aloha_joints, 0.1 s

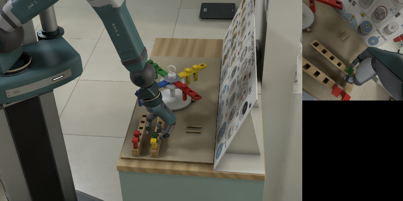R joints -47 45 117 5 -4, 351 327 73, -24 -31 -92, 59 71 -39, 16, tips 15 25 124, 15 69 126, 7 43 74. Torso joints 734. Base. Camera 1385 -233 1061, -71 38 -59, 51 86 -6
[-0.814, 0.779, 2.035, 0.082, -0.069, 0.17, 0.015, 0.025, 0.124, 0.015, 0.069, 0.126, 0.007, 0.043, 0.074, 0.734, 0.000, 0.000, 0.000]

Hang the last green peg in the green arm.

[-0.813, 0.779, 2.036, 0.082, -0.070, 0.11, 0.015, 0.028, 0.125, 0.015, 0.064, 0.126, 0.007, 0.044, 0.074, 0.734, 0.000, 0.000, 0.000]
